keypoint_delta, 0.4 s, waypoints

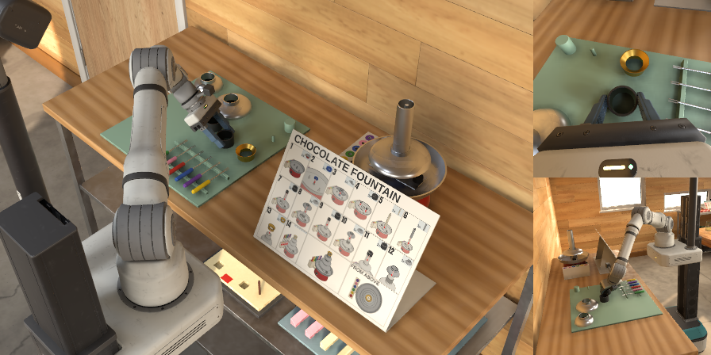R -162 1354 1615, 61 75 -27, -42 1 -91, 53. Base. Camera 1384, -2 68 73, 100 3 0

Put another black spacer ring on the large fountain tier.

R499498500496499489508499512 B500500500
